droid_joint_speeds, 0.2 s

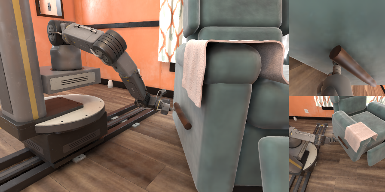R joints 98 95 40 99 -18 -68 71, 347 -493 228, 42 -87 -27, -26 -40 88, 40. Torso joints 15. Base. Camera -470 -842 571, 79 55 -29, 57 -82 1

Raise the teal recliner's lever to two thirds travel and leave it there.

[0.13, -0.41, 0.15, 0.43, 0.25, 0.00, -0.13, 0.00, 0.002, 0.000, 0.000, 0.00]
